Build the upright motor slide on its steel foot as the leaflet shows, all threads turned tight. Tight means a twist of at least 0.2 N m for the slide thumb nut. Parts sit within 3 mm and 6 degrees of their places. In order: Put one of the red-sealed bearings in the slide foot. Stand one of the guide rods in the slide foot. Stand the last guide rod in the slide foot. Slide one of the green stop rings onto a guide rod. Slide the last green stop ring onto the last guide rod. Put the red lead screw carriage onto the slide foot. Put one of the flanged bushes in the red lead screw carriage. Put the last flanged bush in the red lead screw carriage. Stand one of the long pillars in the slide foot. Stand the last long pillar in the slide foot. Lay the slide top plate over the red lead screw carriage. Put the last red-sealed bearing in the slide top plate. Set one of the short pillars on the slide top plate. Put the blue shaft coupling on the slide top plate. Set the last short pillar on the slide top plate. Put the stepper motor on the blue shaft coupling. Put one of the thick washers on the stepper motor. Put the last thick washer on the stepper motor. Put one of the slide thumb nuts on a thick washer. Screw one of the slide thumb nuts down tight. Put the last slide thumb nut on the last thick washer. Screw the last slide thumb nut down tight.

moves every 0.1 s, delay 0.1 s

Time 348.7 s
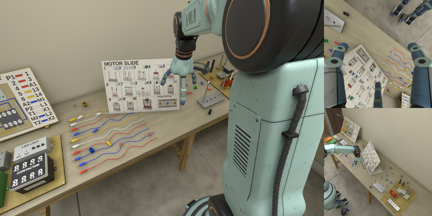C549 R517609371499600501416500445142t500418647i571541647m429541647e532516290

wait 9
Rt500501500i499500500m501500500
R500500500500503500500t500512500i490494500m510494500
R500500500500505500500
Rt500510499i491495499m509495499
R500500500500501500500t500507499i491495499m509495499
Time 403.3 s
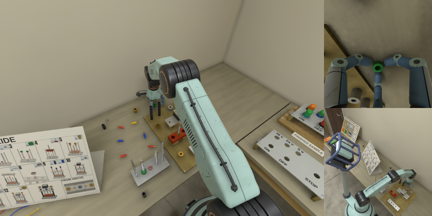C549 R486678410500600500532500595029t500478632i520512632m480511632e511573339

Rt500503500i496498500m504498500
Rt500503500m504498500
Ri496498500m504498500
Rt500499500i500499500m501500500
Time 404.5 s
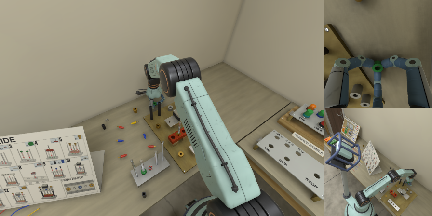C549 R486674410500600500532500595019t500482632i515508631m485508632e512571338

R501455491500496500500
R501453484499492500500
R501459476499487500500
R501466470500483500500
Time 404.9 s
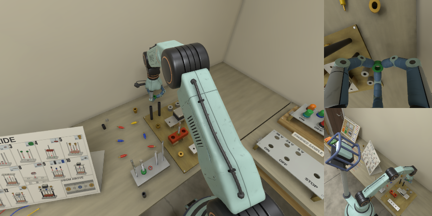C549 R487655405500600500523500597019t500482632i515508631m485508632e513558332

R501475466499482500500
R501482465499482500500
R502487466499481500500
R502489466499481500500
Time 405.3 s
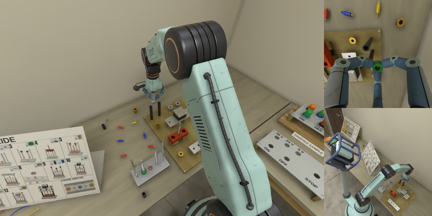C549 R487645390500600501496499600019t500482632i515508631m485508632e515541321

R501489466499482500500
R501489466499482500500
R502490466499482500500
R502490466500482500500
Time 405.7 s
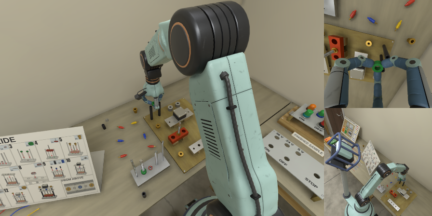C549 R488640375500600500468500595019t500482632i515508631m485508632e517531310

R502489466500482499500
R502489466499481499500
R501490466499481500500
R501490467499482500500
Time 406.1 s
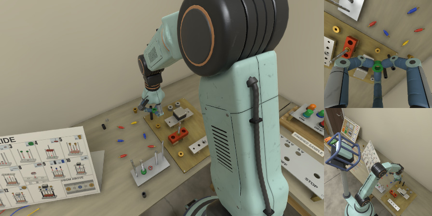C549 R489636360500600501442500582019t500482632i515508631m485508632e520523298

R502489467499482500500
R502489466499482500500
R502490466499482500500
R501490466499482500500
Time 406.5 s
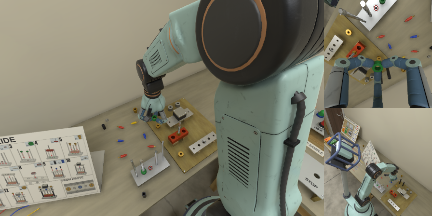C549 R490631345500600501422500563019t500482632i515508631m485508632e524516287

R501489466499482500500
R502489466499481500500
R502492466499481500500
R502497466499482500500
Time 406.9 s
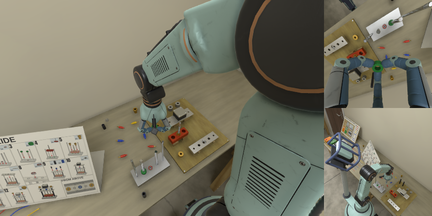C549 R491627330500600500408500538019t500482632i515508631m485508632e530512275

R502507468500483500500
R501518471500484500500
R501527480499489500500
R500529490499495500500
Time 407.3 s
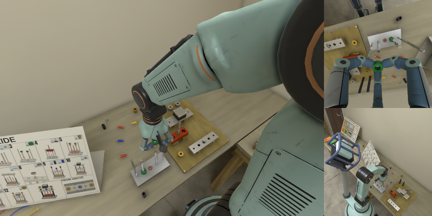C549 R491631317500600501401500514019t500482632i515508631m485508632e534510268

R500519497
R500507499500499500500t500505497i494496497m507497496
hold
hold
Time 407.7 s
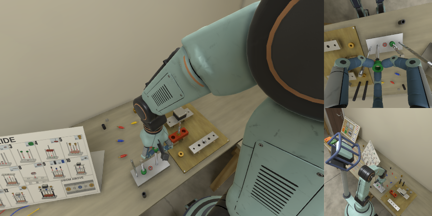C549 R492638315500600500401500511019t500482632i515508631m486508632e531511272

hold
hold
hold
R501506501
R501513502
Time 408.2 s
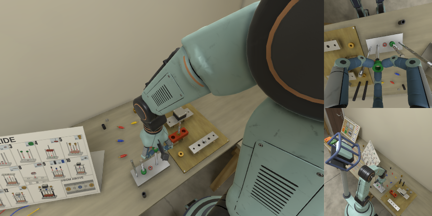C549 R492639315500600500401500511019t500482632i515508632m486508632e531511272

R500513501
R500510500
R501508500
R501507500
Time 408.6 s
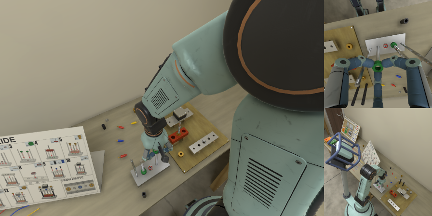C549 R492644315500600500401500511019t500482632i515508632m486508632e528512275

R500504500
hold
hold
R500508500
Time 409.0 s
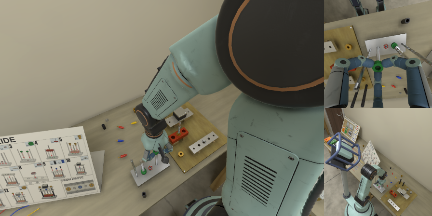C549 R492645316500600500401500511019t500482632i515508632m486508632e527513277

R500516500
R500517500
R500512500
R500506500
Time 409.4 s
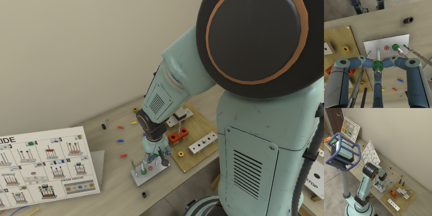C549 R492651315500600500401500511019t500482632i515508632m486508632e523515280

R500502500
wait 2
Rt500504498i495497497m505497497
Rt500501499i498499499m502499499
Rt500499500i501500500m499501500
Rt500497500i503502500m497502500
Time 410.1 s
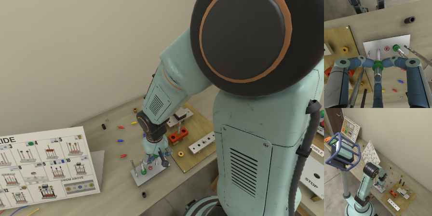C549 R492652315500600500401500511019t500482632i516509632m485508632e522515282

Rt500496500i503502500m497502500
hold
Rm498501500
Ri501501500m498501500
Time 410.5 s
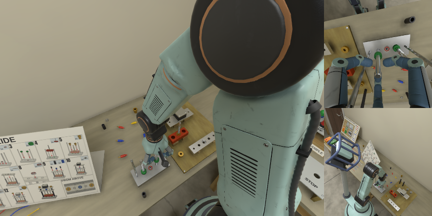C549 R492652315500600500401500511026t500478632i519510632m482510632e522515282

R500499500t500500501
R500493500i501501501m499501501
R500486500
R500474500
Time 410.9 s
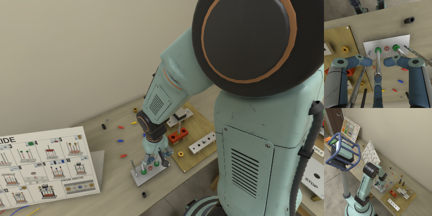C549 R492651315500600500401500511029t500477632i519511632m481511632e523515281

R501463501
R504456506
R510456513499498500500
R520470526499496500500
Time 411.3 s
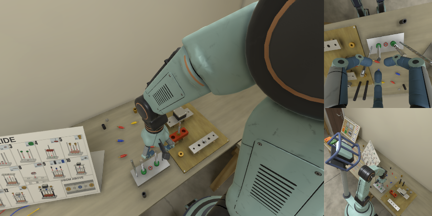C549 R493636317500600501401500511030t500477633i520512633m480511633e532511271

R529486537500495499500
R533497542500494499500
R534501543500493499500
R535504543500494500500
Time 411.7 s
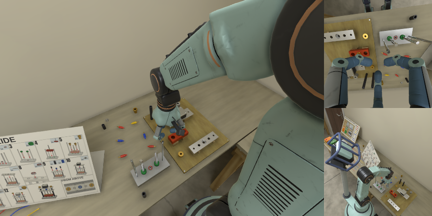C549 R504627330500600500400500504030t500477633i520512633m480511633e534510270

R533507540501494500500
R524515529501496499500
R513521517501498499500
R506516507
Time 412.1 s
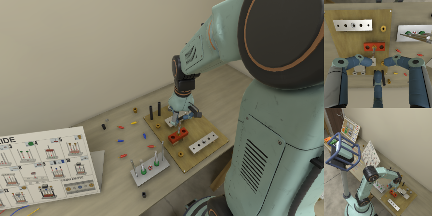C549 R517631347499600500400499495030t500477633i520512633m480511633e532513281

R502506502
hold
hold
R500509501t500505500i495497500m504497500
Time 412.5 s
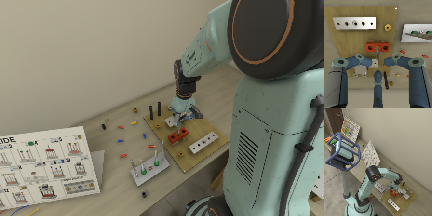C549 R518634349500600500400500495030t500477633i520512633m480511633e532514285

R500517502
R499520501t500502499i497498498m503498498
R499519500500499500500t500506496i491495494m509495494
R500515500t500501499i497498498m503498498
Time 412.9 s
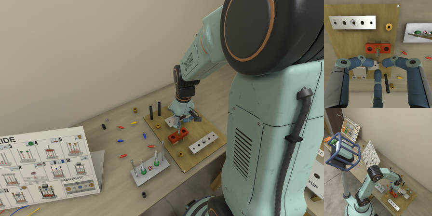C549 R518640349500600500400500495021t500482632i516509633m484509632e530516289

R500511500500500500500t500504497i493496496m507496496
R500506500t500497502i503502503m497502503
Rt500498502i504502503
hold
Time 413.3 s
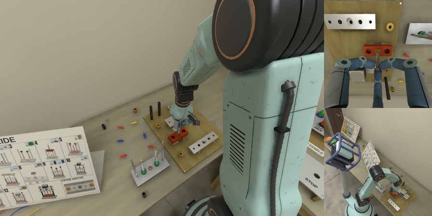C549 R518645349500600500400500494010t500485630i510506629m489506629e530518293

hold
Rt500505501i497498501m503498501
hold
Rt500505500i496498500m504498500
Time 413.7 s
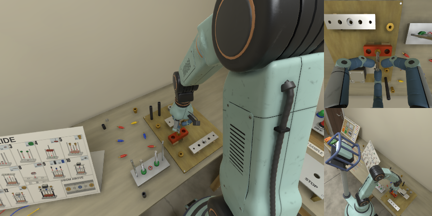C549 R518645349500600500400500494015t500485633i513508633m487508633e530518293

Rt500505500i495498500m505498500
Rt500505500i495498500m505498500
Rt500499500i496497500m504497500
Rt500501499i499499499m501499499
